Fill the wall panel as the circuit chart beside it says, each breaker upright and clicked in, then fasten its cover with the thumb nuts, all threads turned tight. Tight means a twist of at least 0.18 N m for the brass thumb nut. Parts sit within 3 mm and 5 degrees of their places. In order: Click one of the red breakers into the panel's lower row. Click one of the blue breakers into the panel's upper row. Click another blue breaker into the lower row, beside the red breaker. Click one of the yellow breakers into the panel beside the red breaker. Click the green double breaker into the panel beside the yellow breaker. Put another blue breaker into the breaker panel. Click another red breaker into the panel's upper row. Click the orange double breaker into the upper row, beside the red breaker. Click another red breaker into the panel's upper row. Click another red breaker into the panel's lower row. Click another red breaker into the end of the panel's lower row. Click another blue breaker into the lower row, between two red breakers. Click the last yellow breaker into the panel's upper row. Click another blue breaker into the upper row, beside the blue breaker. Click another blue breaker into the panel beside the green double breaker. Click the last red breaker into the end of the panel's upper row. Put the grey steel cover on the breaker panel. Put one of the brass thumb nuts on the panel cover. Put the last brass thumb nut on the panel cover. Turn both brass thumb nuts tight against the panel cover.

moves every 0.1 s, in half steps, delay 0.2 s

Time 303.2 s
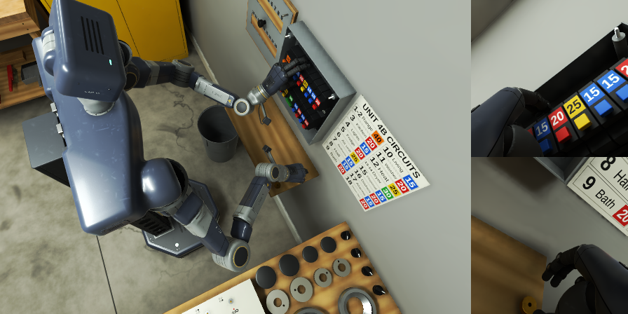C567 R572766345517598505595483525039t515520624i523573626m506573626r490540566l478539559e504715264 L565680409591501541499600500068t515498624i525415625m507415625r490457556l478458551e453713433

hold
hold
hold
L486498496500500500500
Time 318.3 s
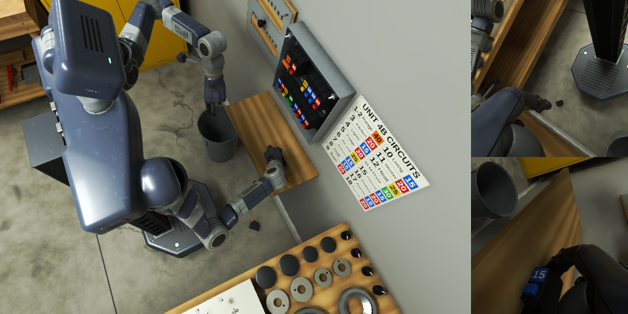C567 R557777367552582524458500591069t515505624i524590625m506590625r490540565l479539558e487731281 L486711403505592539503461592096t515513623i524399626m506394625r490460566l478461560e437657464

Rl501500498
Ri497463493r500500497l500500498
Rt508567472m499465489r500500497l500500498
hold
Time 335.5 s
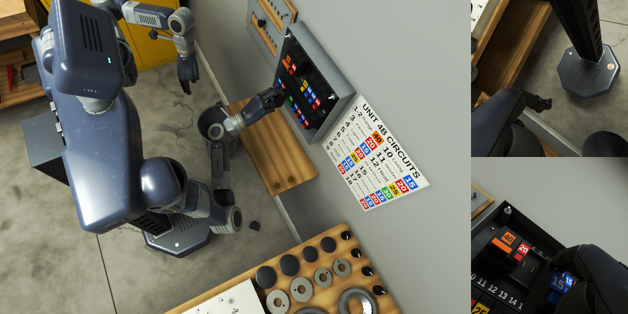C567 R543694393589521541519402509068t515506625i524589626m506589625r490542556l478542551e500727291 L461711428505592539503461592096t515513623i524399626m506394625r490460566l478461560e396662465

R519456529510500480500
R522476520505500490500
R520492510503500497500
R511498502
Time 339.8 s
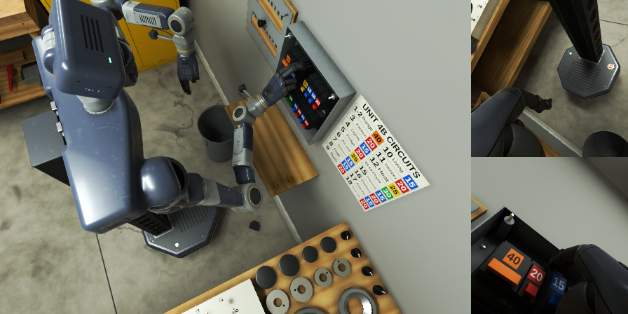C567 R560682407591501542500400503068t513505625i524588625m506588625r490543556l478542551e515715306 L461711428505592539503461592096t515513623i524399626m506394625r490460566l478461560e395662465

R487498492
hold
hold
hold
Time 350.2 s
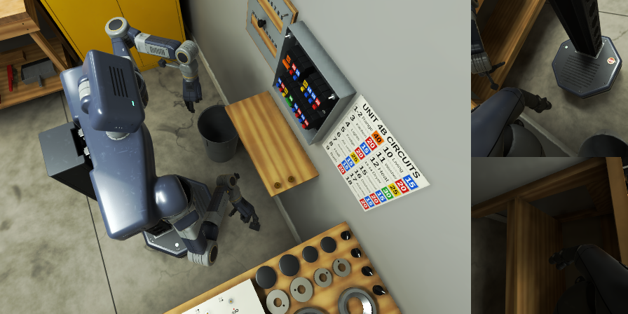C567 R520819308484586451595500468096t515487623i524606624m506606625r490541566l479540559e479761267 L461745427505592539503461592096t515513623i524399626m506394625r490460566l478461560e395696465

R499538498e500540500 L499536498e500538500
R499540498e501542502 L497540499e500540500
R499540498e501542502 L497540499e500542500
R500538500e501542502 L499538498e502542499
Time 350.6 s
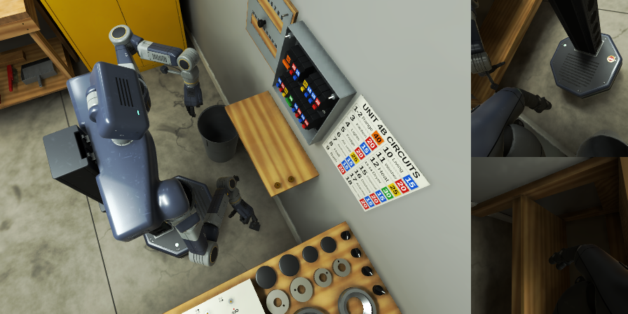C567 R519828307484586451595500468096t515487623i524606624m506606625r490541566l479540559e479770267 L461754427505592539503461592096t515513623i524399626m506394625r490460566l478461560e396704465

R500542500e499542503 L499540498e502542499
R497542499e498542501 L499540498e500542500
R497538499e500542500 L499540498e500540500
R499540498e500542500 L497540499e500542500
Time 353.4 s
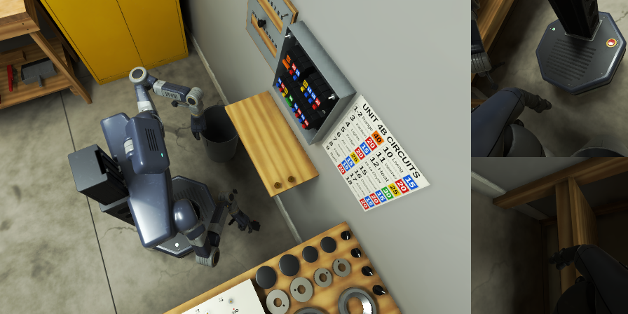C567 R519885307484586451595500468096t515487623i524606624m506606625r490541566l479540559e479829267 L461810427505592539503461592096t515513623i524399626m506394625r490460566l478461560e396762465

L499502498
R500508500e501508502 L499508498e502508499
R500516500e501516502 L499516498e502516499
R497524499e500524500 L500522500e500524500
R497530499e500532500 L500530500e500532500
R499538498e500540500 L499538498e500540500
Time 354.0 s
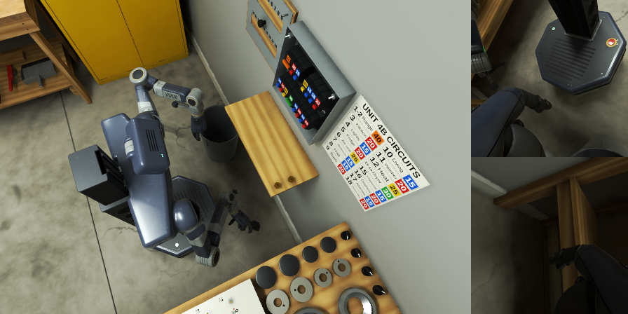C567 R520887308484586451595500468096t515487623i524606624m506606625r490541566l479540559e479831267 L461813427505592539503461592096t515513623i524399626m506394625r490460566l478461560e396764465

R500546500e501542502 L499544498e500544500
R500552500e499542503 L499550498e500548500
R500546500e499540503 L497546499e500544500
R499538498e500540500 L497540499e500540500
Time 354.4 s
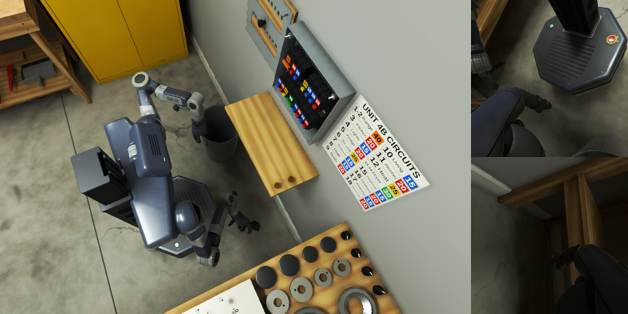C567 R519895307484586451595500468096t515487623i524606624m506606625r490541566l479540559e479839267 L461821427505592539503461592096t515513623i524399626m506394625r490460566l478461560e396772465

R499540498e500540500 L499540498e500540500
R499540498e500540500 L499538498e500540500
R498540501e500540500 L499538498e500540500
R498538501e500540500 L498538501e500540500
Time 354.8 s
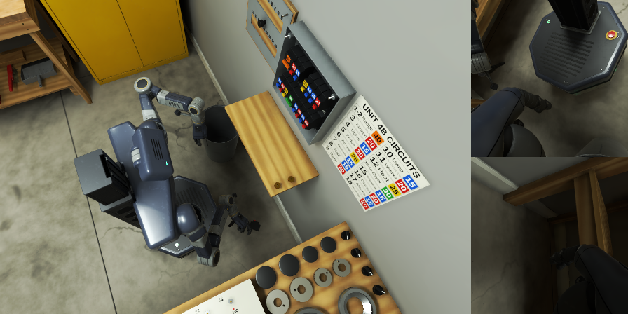C567 R519905307484586451595500468096t515487623i524606624m506606625r490541566l479540559e479848267 L461831427505592539503461592096t515513623i524399626m506394625r490460566l478461560e396782465

R500540500e500540500 L500540500e500540500
R499538498e500540500 L499538498e500540500
R499540498e500540500 L499540498e500542500
R500540500e500540500 L499538498e500540500
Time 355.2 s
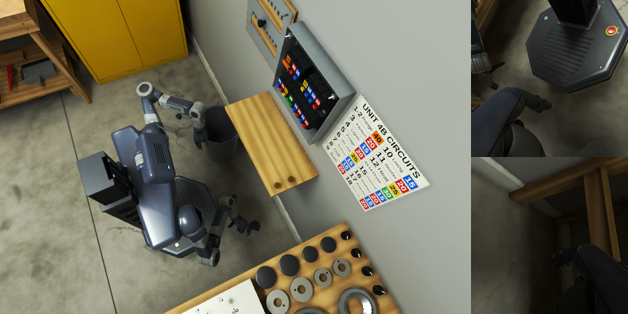C567 R519914308484586451595500468096t515487623i524606624m506606625r490541566l479540559e479857267 L461840427505592539503461592096t515513623i524399626m506394625r490460566l478461560e395791465

R500538500e500540500 L499538498e500538500
R500540500e500540500 L500540500e500540500
R499540498e500540500 L498540501e500542500
R500536500e500540500 L497536499e500540500
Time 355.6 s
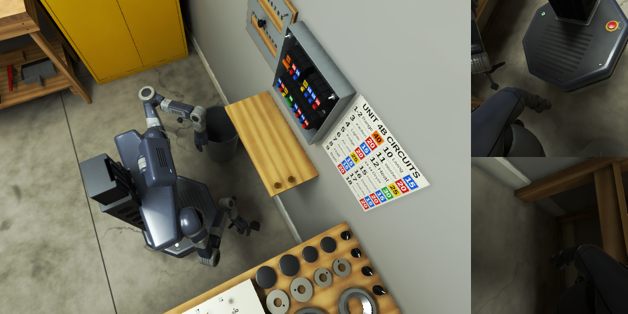C567 R519923308484586451595500468096t515487623i524606624m506606625r490541566l479540559e479866267 L461849427505592539503461592096t515513623i524399626m506394625r490460566l478461560e396799465

R500538500e500540500 L499538498e500540500
R500542500e500540500 L499540498e500540500
R497538499e500540500 L499538498e500540500
R497536499e500540500 L499536498e500538500
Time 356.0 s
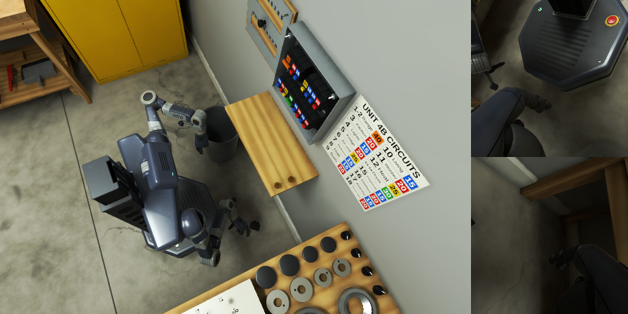C567 R520932307484586451595500468096t515487623i524606624m506606625r490541566l479540559e479874267 L461858427505592539503461592096t515513623i524399626m506394625r490460566l478461560e395808465

R500540500e500540500 L500540500e500540500
R500540500e501540502 L500540500e500540500
R500538500e500540500 L500538500e500540500
R500540500e500540500 L499538498e500540500
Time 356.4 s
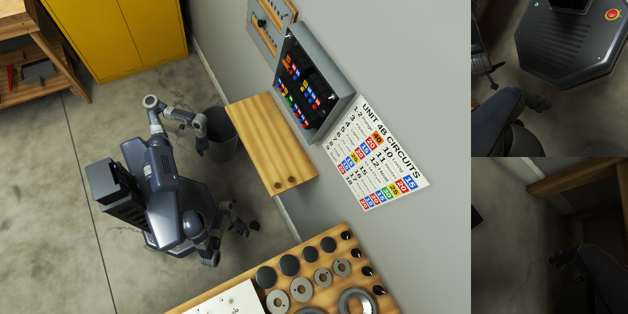C567 R519941307484586451595500468096t515487623i524606624m506606625r490541566l479540559e479883267 L461867427505592539503461592096t515513623i524399626m506394625r490460566l478461560e396817465

R499540498e500540500 L499538498e500540500
R500538500e500540500 L499538498e500540500
R500536500e500540500 L498536501e500538500
R500530500e500540500 L498530501e500534500
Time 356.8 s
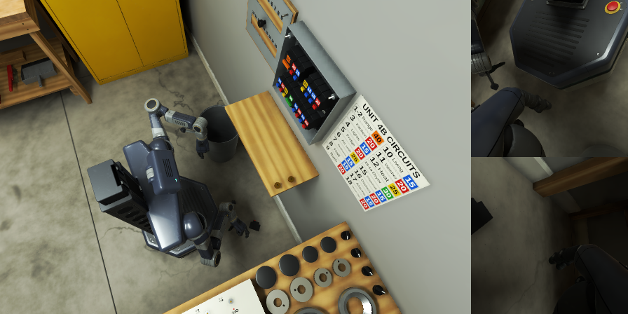C567 R519950307484586451595500468096t515487623i524606624m506606625r490541566l479540559e479892267 L461875427505592539503461592096t515513623i524399626m506394625r490460566l478461560e396826465

R499520498e499532498 L500520500e500526500
R499512498e500518500 L499510498
R500506500 L499504498
hold
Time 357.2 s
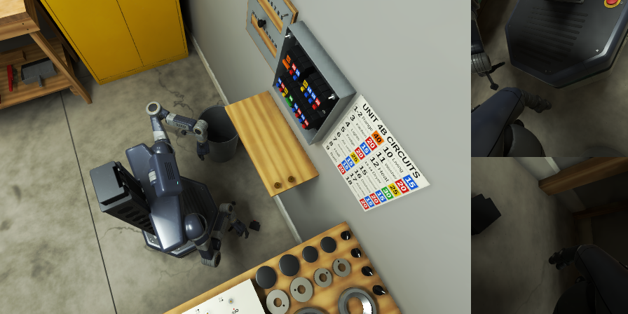C567 R519956307484586451595500468096t515487623i524606624m506606625r490541566l479540559e479900267 L461882427505592539503461592096t515513623i524399626m506394625r490460566l478461560e396834465

hold
hold
R508506506t500504501i500496501m500496499
R519512512t500512503i500491503m500494501r500500499
R535522522t500503501i500497501m500497500r500499500
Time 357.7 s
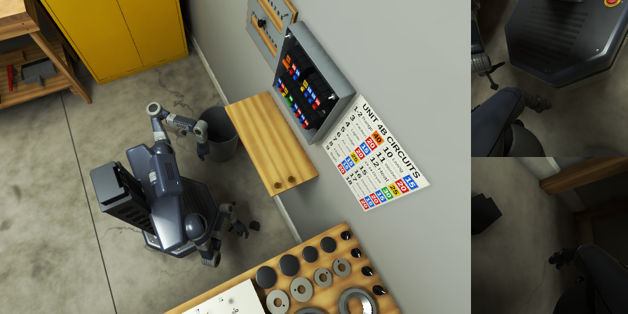C567 R519957307484586451595500468096t515487623i524606624m506606625r490541566l479540559e479901267 L461883427505592539503461592096t515513623i524399626m506394625r490460566l478461560e396834465

R550528529
R556532533500500500500
R556536533
R557538535500500500500e549498551
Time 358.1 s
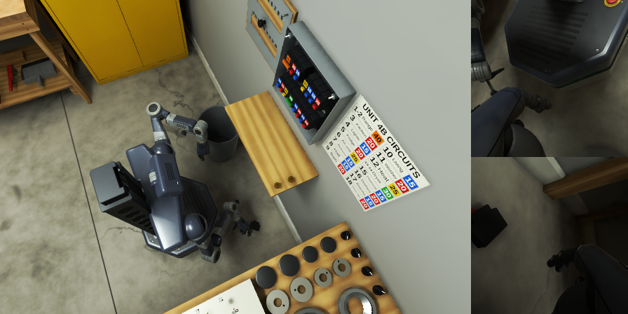C567 R527961312483586451595500468094t515493624i524601626m506602626r490540566l479540559e478904275 L461883427505592539503461592096t515513623i524399626m506394625r490460566l478461560e396834465

R560538538e575486546
R560534538501502497500
R554532534
R547528526
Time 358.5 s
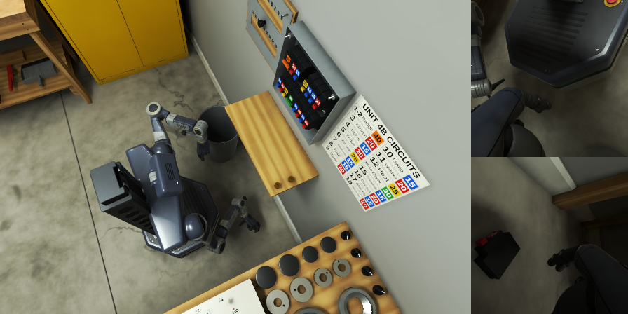C567 R539970320482585450594501467096t515491624i524602625m506602625r490540566l479540559e488905287 L461883427505592539503461592096t515513623i524399626m506394625r490460566l478461560e396834465

R539526520
R528518514
R518510509
R508506504
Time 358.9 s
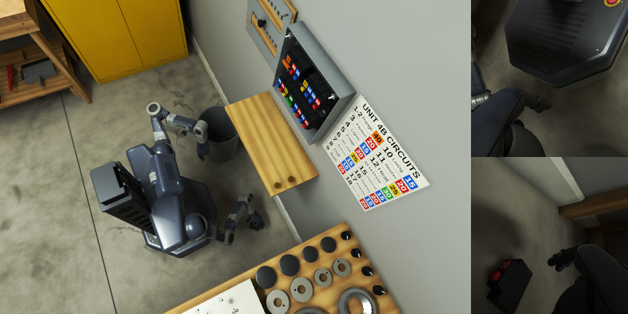C567 R550976326482585451594500466096t515491624i524602625m506602625r490540566l479540559e499900297 L461883427505592539503461592096t515513623i524399626m506394625r490460566l478461560e396834465

hold
hold
hold
hold
hold
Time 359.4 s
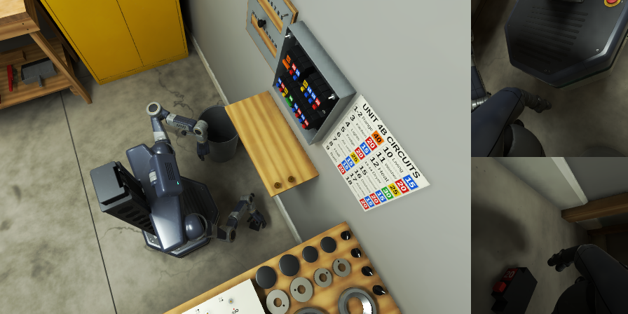C567 R552978327483585451594500466096t515491624i524602625m506602625r490540566l479540559e500899299 L461883427505592539503461592096t515513623i524399626m506394625r490460566l478461560e396834465

R503500501
hold
hold
hold
R499508498
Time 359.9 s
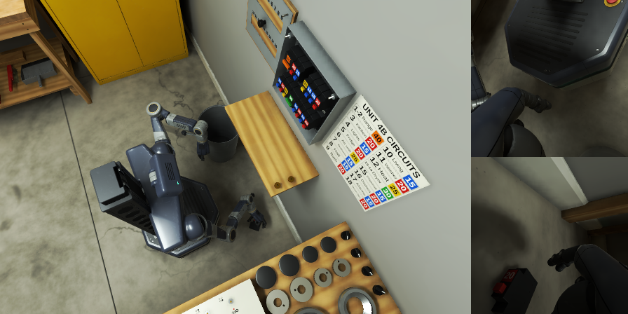C567 R553978327483585451594500467096t515491624i524602625m506602625r490540566l479540559e501899300 L461883427505592539503461592096t515513623i524399626m506394625r490460566l478461560e396834465

R499518498
R499528498
R499534498
R499538498502500499500
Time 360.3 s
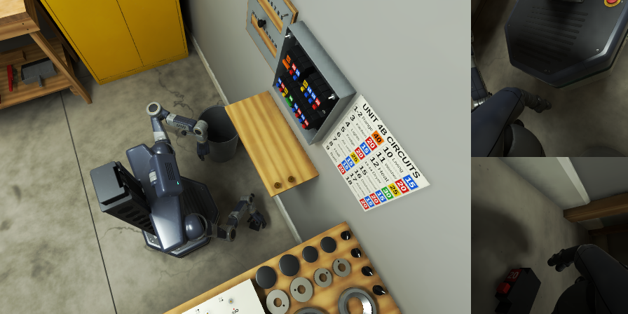C567 R553981327483585451594500466096t515491624i524602625m506602625r490540566l479540559e501899301 L461883427505592539503461592096t515513623i524399626m506394625r490460566l478461560e396834465

R499534498
R500528500
R500520500
R500512500
